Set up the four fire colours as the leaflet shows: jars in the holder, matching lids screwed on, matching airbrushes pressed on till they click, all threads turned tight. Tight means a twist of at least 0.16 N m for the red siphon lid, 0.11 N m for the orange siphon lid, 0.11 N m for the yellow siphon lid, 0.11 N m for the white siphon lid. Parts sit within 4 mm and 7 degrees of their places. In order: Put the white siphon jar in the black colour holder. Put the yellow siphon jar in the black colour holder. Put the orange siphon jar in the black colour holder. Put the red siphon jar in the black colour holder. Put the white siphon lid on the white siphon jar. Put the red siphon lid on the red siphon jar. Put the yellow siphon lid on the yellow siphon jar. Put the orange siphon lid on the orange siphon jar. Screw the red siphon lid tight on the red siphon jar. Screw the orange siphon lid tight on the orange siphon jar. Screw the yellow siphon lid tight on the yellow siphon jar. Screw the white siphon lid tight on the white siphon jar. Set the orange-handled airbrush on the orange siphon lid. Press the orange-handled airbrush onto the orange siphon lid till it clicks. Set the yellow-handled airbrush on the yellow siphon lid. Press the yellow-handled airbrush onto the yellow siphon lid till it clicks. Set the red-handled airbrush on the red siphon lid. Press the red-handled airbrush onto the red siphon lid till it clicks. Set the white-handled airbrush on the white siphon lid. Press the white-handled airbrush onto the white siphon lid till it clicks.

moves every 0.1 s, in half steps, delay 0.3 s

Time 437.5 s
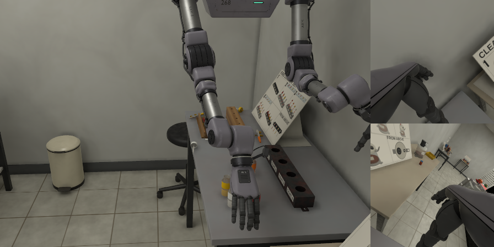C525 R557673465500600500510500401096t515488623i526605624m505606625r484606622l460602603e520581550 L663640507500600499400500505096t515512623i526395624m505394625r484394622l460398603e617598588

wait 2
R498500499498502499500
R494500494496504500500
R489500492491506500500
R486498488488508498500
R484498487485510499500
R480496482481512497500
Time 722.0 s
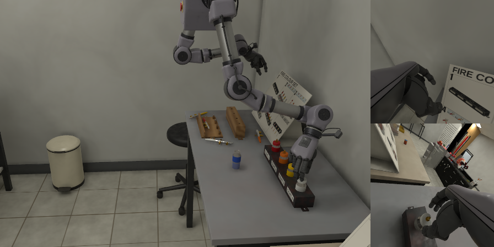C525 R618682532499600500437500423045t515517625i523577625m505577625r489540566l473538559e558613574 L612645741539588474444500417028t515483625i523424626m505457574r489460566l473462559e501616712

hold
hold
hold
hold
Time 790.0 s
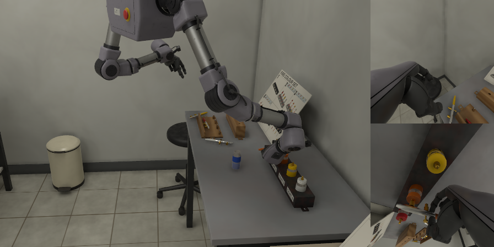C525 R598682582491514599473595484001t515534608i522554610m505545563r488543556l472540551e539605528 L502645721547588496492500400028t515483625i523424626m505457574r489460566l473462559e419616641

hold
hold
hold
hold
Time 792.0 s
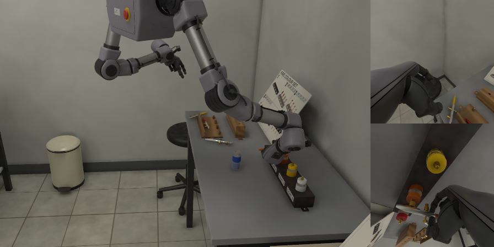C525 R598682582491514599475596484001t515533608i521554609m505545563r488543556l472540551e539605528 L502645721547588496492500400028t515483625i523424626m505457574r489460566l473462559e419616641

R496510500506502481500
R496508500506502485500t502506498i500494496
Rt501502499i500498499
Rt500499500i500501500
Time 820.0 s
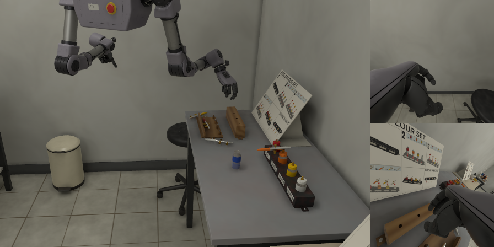C525 R565669703505600503562500421026t515526624i522568625m505567625r489540566l473538560e500616655 L399645765542588521545500411028t515483625i523424626m505457574r489460566l473462559e370616654

hold
hold
hold
hold
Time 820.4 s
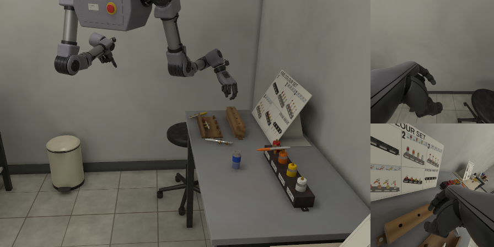C525 R565669703505600503562500422026t515526624i522568625m505567625r489540566l473538560e500616655 L399645765542588521545500411028t515483625i523424626m505457574r489460566l473462559e370616654

hold
hold
hold
hold
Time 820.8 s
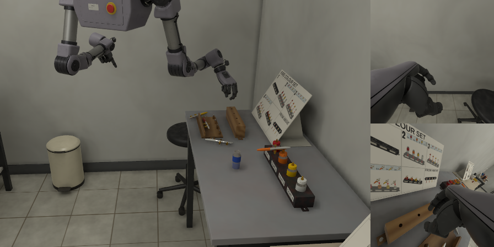C525 R565669703505600503562500422026t515526624i522568625m505567625r489540566l473538560e500616655 L399645765542588521545500411028t515483625i523424626m505457574r489460566l473462559e370616654

hold
hold
hold
Rt500499501i500501501
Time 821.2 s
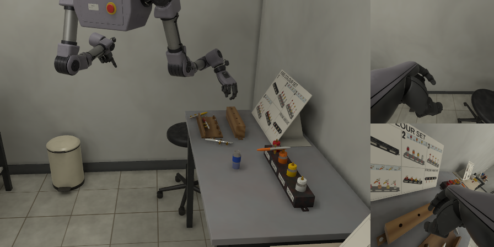C525 R565669703505600503562500422026t515526624i522568625m505567625r489540566l473538560e500616655 L399645765542588521545500411028t515483625i523424626m505457574r489460566l473462559e370616654

Rt500491502i501511502m500493496
Rt500478502i502523502m500481478
Rt500468499i503528500m500476459
Rt500470497i502526497m500486458
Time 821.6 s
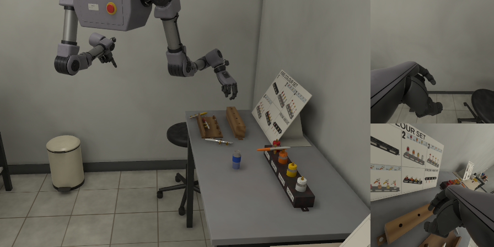C525 R565669703505600503562500422029t515524625i523571626m505566624r489540566l473538560e500616655 L399645765542588521545500411028t515483625i523424626m505457574r489460566l473462559e370616654

hold
Rm500500489
Rm500500496
hold
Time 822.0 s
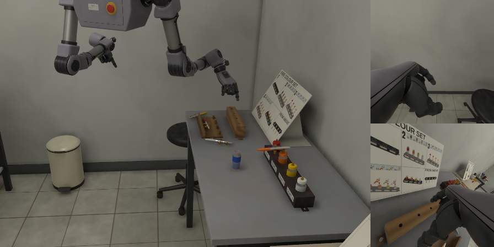C525 R565669703505600503562500422068t515490624i526603625m505544578r489540566l473538560e500616655 L399645765542588521545500411028t515483625i523424626m505457574r489460566l473462559e370616654

Rt500502501
R497502501500494500500t500509502i499496501
R494504503500488500500t500512501i499493501
R490508506500478500500t500511501i499491501
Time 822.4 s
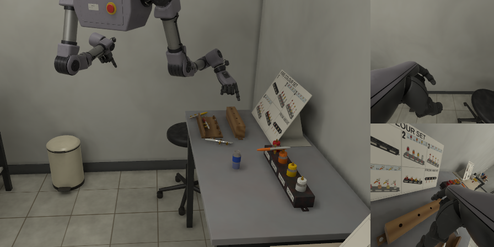C525 R565669703505600503562500422071t515488623i526605625m505544574r489540566l473538560e500616655 L399645765542588521545500411028t515483625i523424626m505457574r489460566l473462559e370616654

R487512511498468499500t500509500i499490500
R483514511498464499500i499490497
R483514511501462498500t500503496i499490492
R483514511501462498500t500505493i499490488
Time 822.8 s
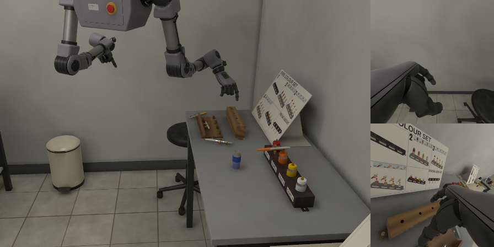C525 R563670704504600503573499432052t515502626i525594626m505544574r489540566l473538560e496617652 L399645765542588521545500411028t515483625i523424626m505457574r489460566l473462559e370616654

R483514511501462498500t500508489i499491487
R483514511500462500500t500509486i499491491
R483514511500462500500t500510490i499490496
R484514512500462500500t500510495i499490499
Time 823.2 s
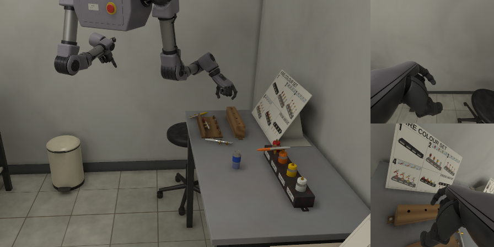C525 R559673707504600504589498454038t515509619i524580614m505544574r489540566l473538560e491619647 L399645765542588521545500411028t515483625i523424626m505457574r489460566l473462559e370616654

R483514511501462498500t500511499i499495500
R483514511501462498500t500506500i499495500
R483516511500462500500i500496500
R484514512500462500500
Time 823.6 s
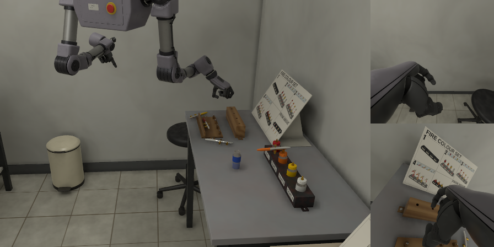C525 R556676709503600505598498481020t515521609i523568610m505544574r489540566l473538560e487619642 L399645765542588521545500411028t515483625i523424626m505457574r489460566l473462559e370616654

R483514511501462498500t500501499
R481514510501462498500t500503499
R483514511500462500500t500503500
R484514512500462500500t500500499i500498499
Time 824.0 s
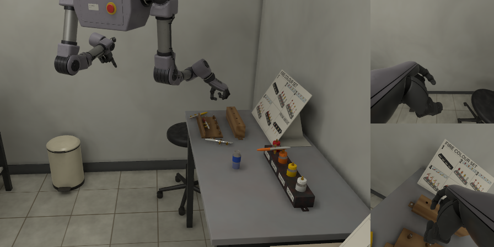C525 R552679712502600505600497509015t515524609i522565610m505544574r489540566l473538560e484620638 L399645765542588521545500411028t515483625i523424626m505457574r489460566l473462559e370616654

R484514512500462500500t501503499i500496498m500500498r500500498l500500498
R483514511500462500500t500499500i500500499m500499500r500500499l500500499
R484512512500462500500t500503500i500499500m500500499
R483512511500462500500t500501501i500503502m500500501r500500501l500500501
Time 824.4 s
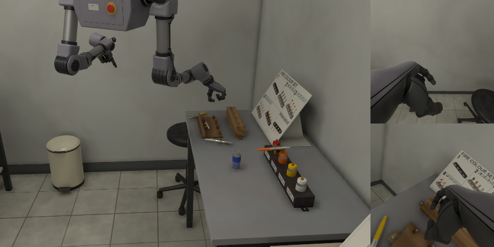C525 R548683714501600505593497537011t515527608i522563609m505544574r489540566l473538559e483620634 L399645765542588521545500411028t515483625i523424626m505457574r489460566l473462559e370616654

R483514511500462500500i500502501
R483514511500462500500
R484514512500462500500
R484514512500462500500
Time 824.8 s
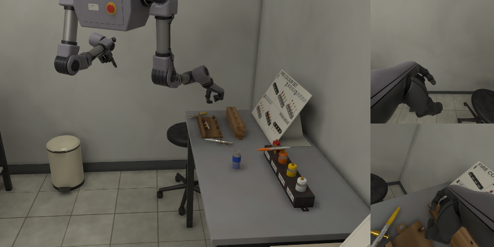C525 R545685717500600504579497561010t515529609i522564610m505543574r489540566l473538559e483620632 L399645765542588521545500411028t515483625i523424626m505457574r489460566l473462559e370616654

R484514512500462500500
R483512511500462500500
R483512511500462500500
R484512512500462500500
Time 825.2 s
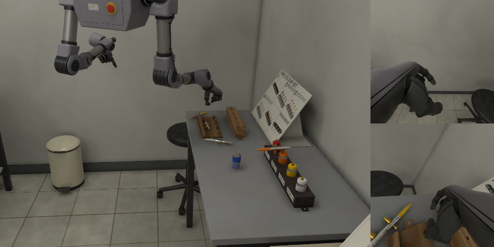C525 R541688719500600504559497580010t516529609i522565609m505544574r489540566l473538559e485620632 L399645765542588521545500411028t515483625i523424626m505457574r489460566l473462559e370616654

R484514512500462500500
R484514512500462500500
R483514511500462500500
R483514511500462500500
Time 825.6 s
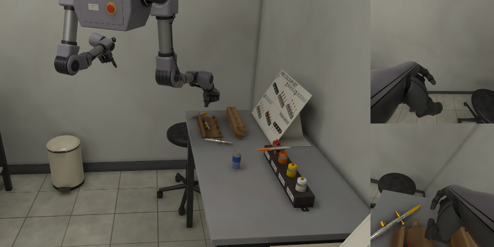C525 R537691722499600504534497594010t516529609i522565609m505544574r489540566l473538559e488620633 L399645765542588521545500411028t515483625i523424626m505457574r489460566l473462559e370616654

R483514511500462500500
R484512512500462500500
R484512512498462499500
R484514512498462499500
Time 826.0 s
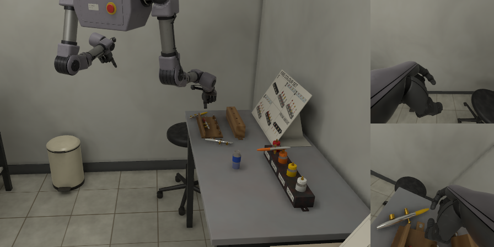C525 R534694724499600503507497600010t516529609i522565609m505544574r489540566l473538559e492620635 L399645765542588521545500411028t515483625i523424626m505457574r489460566l473462559e370616654

R483514511500462500500
R484512512500462500500
R484512512500464500500
R487510511500470500500
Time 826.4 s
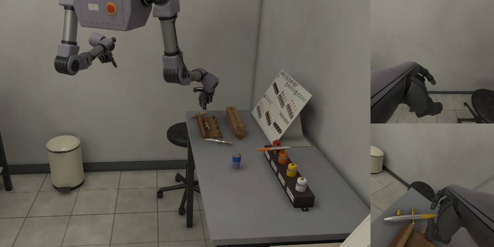C525 R530697727499600502479497598010t516529609i522565609m505544574r489540566l473538559e497619641 L399645765542588521545500411028t515483625i523424626m505457574r489460566l473462559e370616654

R490508506499478502500
R494504503499488502500
R497502501
hold
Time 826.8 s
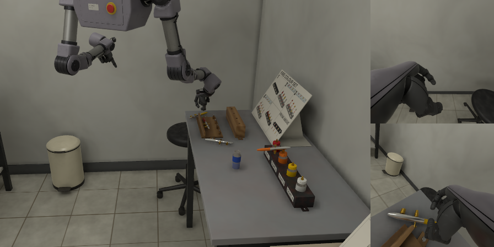C525 R527699729498600502458498591010t516529609i522565609m505544574r489540566l473538559e500618647 L399645765542588521545500411028t515483625i523424626m505457574r489460566l473462559e370616654

R500500500498500499500
hold
R500500500500500500500
hold
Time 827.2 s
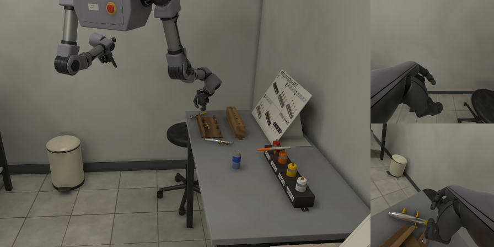C525 R527700729498600501457498590010t516529609i522565609m505544574r489540566l473538559e500617648 L399645765542588521545500411028t515483625i523424626m505457574r489460566l473462559e370616654

hold
hold
hold
hold
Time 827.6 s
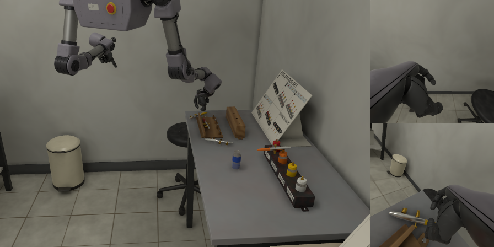C525 R527700729498600501456498590010t516529609i522565609m505544574r489540566l473538559e500617648 L399645765542588521545500411028t515483625i523424626m505457574r489460566l473462559e370616654

hold
hold
hold
hold
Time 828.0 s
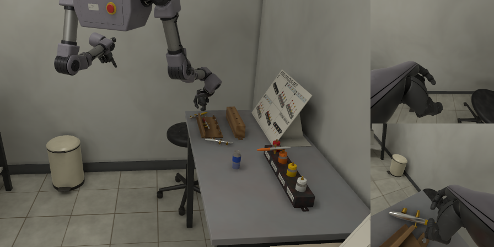C525 R527700729498600501457498590010t516529609i522565609m505544574r489540566l473538559e500617648 L399645765542588521545500411028t515483625i523424626m505457574r489460566l473462559e370616654

hold
R498514499
R499528497
R498534495
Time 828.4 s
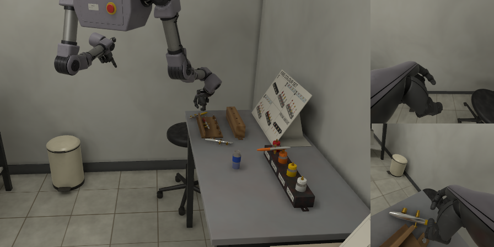C525 R527700729498600501457498590010t516529609i522565609m505544574r489540566l473538559e500617648 L399645765542588521545500411028t515483625i523424626m505457574r489460566l473462559e370616654

R500532496
R500530496
R499524497
R499514497
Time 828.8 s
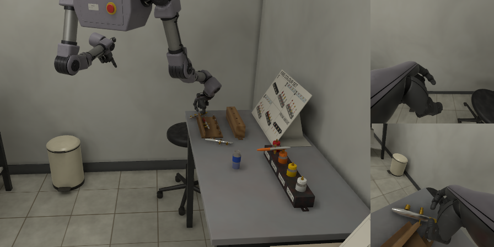C525 R527706728498600501457498590010t516529609i522565609m505544574r489540566l473538559e501617651 L399645765542588521545500411028t515483625i523424626m505457574r489460566l473462559e370616654

hold
R498506495t500499500
Rt500501500i500498500
Rt500499500i499495500
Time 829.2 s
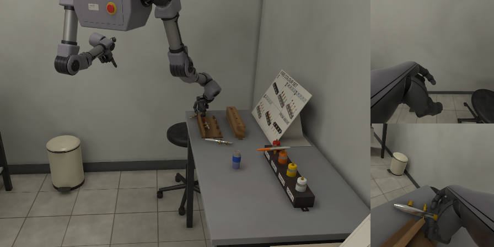C525 R527709728499600501456498590010t515529608i522565609m505544574r489540566l473538559e502616653 L399645765542588521545500411028t515483625i523424626m505457574r489460566l473462559e370616654

Rt500499500
Ri499495500
Ri499495500
Ri499495500
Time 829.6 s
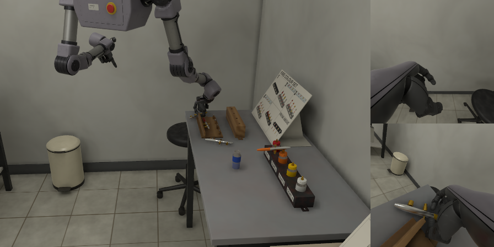C525 R527709728499600501456499590007t515530608i522561610m505544574r489540566l473538559e502616653 L399645765542588521545500411028t515483625i523424626m505457574r489460566l473462559e370616654

Ri499495500
Ri499495500
Ri500495500
Rt501504499i500498498
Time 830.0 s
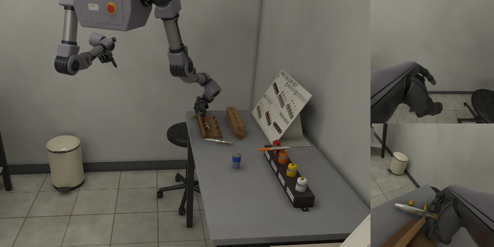C525 R527709728499600501456499590004t515530608i522555610m505544574r489540566l473538559e502616653 L399645765542588521545500411028t515483625i523424626m505457574r489460566l473462559e370616654

Rt501508498i500496496m500500497r500500497l500500498
Rt502511497i500494495
Rt502508498m500500497r500500497l500500497
Rt502508498i500492496m500500497r500500497
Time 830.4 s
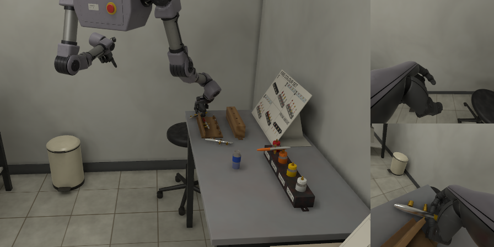C525 R527709728499600501456499590002t515531607i521553609m505544573r489540565l473538559e502616653 L399645765542588521545500411028t515483625i523424626m505457574r489460566l473462559e370616654

R498502499m500500497l500500498
Rt502508497m500500497r500500497l500500498
hold
Rm500500497r500501497l500500498
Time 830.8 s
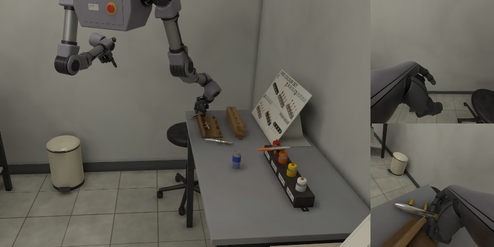C525 R527709727498600501457498590001t515533608i521553609m505544569r489540561l473538556e502616652 L399645765542588521545500411028t515483625i523424626m505457574r489460566l473462559e370616654

hold
Rm500500497r500501498l500501498
R498500499
R498480499m500501498r500501498l500501498
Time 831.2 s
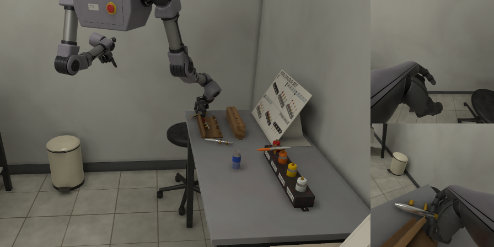C525 R527709727498600501457498590001t515533608i521553609m505544566r488541558l473538554e502616653 L399645765542588521545500411028t515483625i523424626m505457574r489460566l473462559e370616654

R501456498499502502500
R507450495493510508500t501506498i499494497m500501498r500501499l500501499
R512458491489518517500t501505498i499495497r500501500
R516468488486524522500l500501499
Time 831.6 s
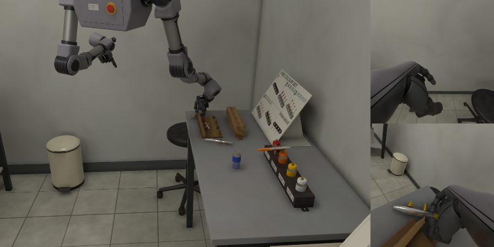C525 R527705727498600501457498590001t515533608i521553610m505544563r488542556l473539552e501617649 L399645765542588521545500411028t515483625i523424626m505457574r489460566l473462559e370616654

R519474485484528521500t502507498i500493496
R517478486484528521500t502507497i499492495
R517480486483528523500t502508497
R517480484483526523500
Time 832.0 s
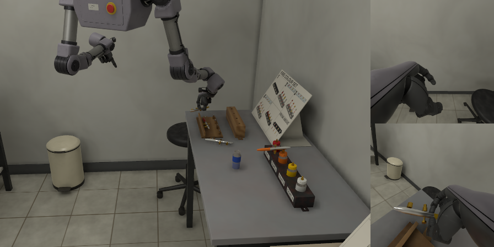C525 R529698724484599493472503596001t514533608i521553610m505545562r488543556l472540551e503617646 L399645765542588521545500411028t515483625i523424626m505457574r489460566l473462559e370616654

R517478484483526523500
R517478484483528523500
R517480484484528521500
R517480484483528523500
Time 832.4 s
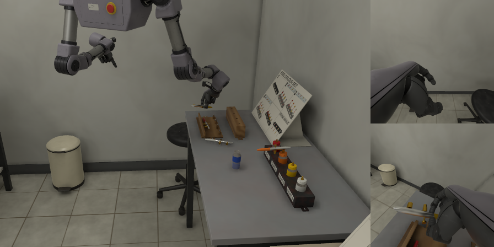C525 R532693721466593486491512599001t514533608i521553610m505545562r488543556l472540550e508616644 L399645765542588521545500411028t515483625i523424626m505457574r489460566l473462559e370616654

R516480483485526524500
R516480483485526524500
R518480483484528521500
R517480482483528523500
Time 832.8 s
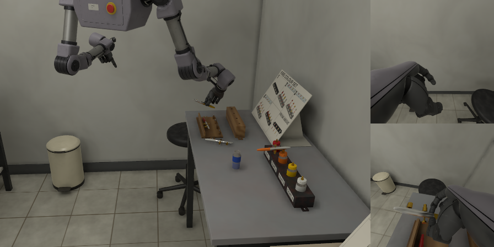C525 R535688718449584484508523597001t514533608i521553610m505545562r488543556l472540550e513615641 L399645765542588521545500411028t515483625i523424626m505457574r489460566l473462559e370616654

R517480482483528523500
R516482483483526523500
R516482483484526521500
R517482482483528523500
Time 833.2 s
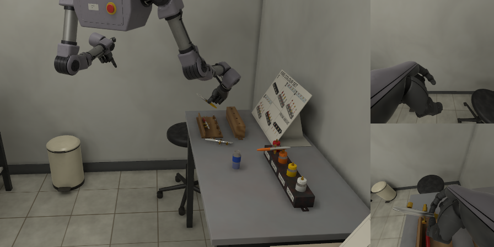C525 R538684714433573487522537590001t514533608i521553610m505545562r488543556l472540550e518613638 L399645765542588521545500411028t515483625i523424626m505457574r489460566l473462559e370616654

R516482479483528523500
R517480482483528523500
R517480482486528522500
R515480481486526522500
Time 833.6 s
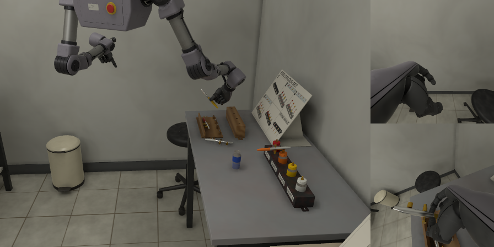C525 R541679710420560493532552579001t514533608i521553610m505545562r488543556l472540550e523611634 L399645765542588521545500411028t515483625i523424626m505457574r489460566l473462559e370616654

R513482480483526523500
R514480483483528523500
R515480481483528523500
R514482478483528523500
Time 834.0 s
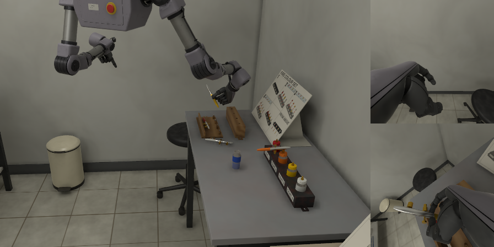C525 R543675707411546504537566565001t514533608i521553610m505545562r488543556l472540550e527609629 L399645765542588521545500411028t515483625i523424626m505457574r489460566l473462559e370616654

R515480481483528523500
R514480483486526522500
R513480480486526522500
R513482480484526521500
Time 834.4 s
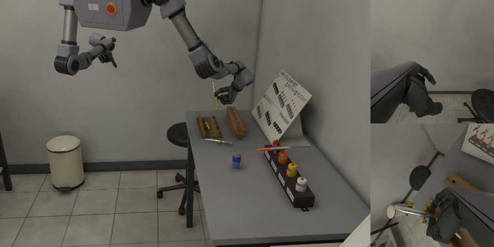C525 R546670703407532518537579549001t514533608i521553610m505545562r488543556l472540550e531606623 L399645765542588521545500411028t515483625i523424626m505457574r489460566l473462559e370616654

R511482479483528523500
R513480480483528523500
R512480477483526523500
R512480482486526522500
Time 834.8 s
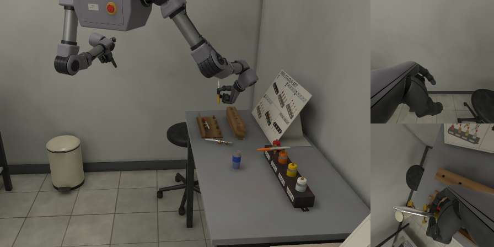C525 R549666700408520534532589532001t514533608i521553610m505545562r488543556l472540550e535602617 L399645765542588521545500411028t515483625i523424626m505457574r489460566l473462559e370616654

R510482482487524520500
R509486484489520517500
R506490489492514511500
R503494495
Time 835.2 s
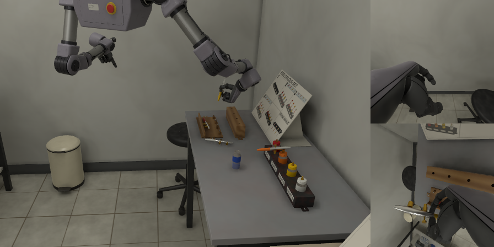C525 R551661696414511549521596516001t514533608i521553610m505545562r488543556l472540550e538598610 L399645765542588521545500411028t515483625i523424626m505457574r489460566l473462559e370616654

hold
hold
hold
hold
